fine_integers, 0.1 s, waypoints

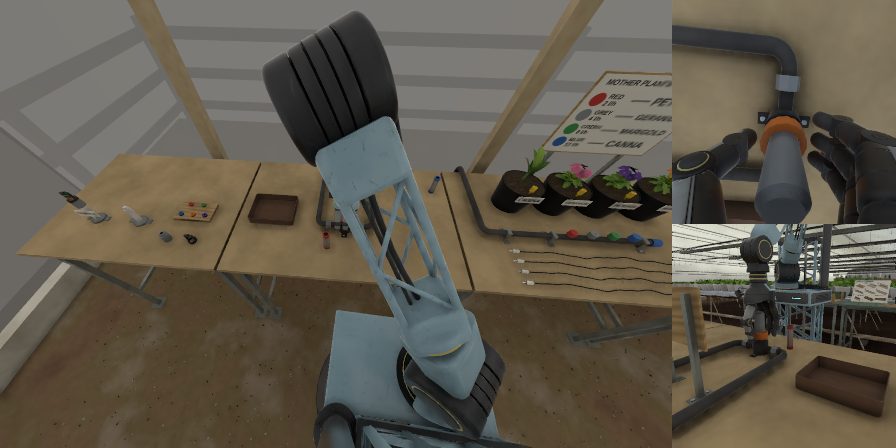R 580 248 80, 0 0 -100, -100 -9 0, 72, tips 0 -49 176, 30 46 178, 0 47 178, -30 46 178. Camera 13 213 816, 58 8 -81, 13 -99 0
57972,24807,8010,-23210,21136,55,7197,0,-4865,17580,3034,4558,17770,0,4662,17810,-3034,4579,17793

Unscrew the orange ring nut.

57999,24863,8082,-23426,20917,45,5743,0,-3947,17581,3034,3747,17770,0,3739,17810,-3034,3668,17793
